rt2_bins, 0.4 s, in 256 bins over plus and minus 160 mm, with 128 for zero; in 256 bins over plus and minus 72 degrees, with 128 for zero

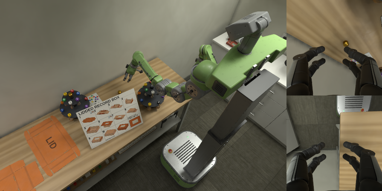R 373 -265 133, 0 0 -100, 0 100 0, 46, tips 18 -31 146, 18 31 147, -18 31 147, -18 -31 147. L 682 252 141, 25 24 -94, -68 74 1, 48, tips 19 32 147, 18 -32 146, -18 -32 147, -18 32 146. Base. Camera -240 866 1324, 46 -40 -79, -62 -79 4

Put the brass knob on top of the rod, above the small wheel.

0 128 128 128 128 128 128 162 128 128 128 128 128 128 128 128 128 128 128 128 131 182 84 130 125 129 158 128 128 128 128 128 128 128 128 128 128 128 128 128 128 128
